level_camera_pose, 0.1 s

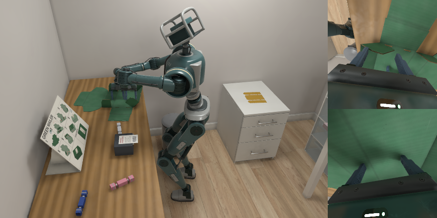R -364 1102 1771, -1 96 -28, 100 0 -3, 99. L -260 1026 1655, 2 100 1, -100 2 2, 76. Base. Camera 1119, 0 56 83, 100 1 0
R409776693499596472600500497099 L435757664502600501400502502076 B500500500

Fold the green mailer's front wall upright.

R410779693500596473600499497099 L426758664500600501400500503064
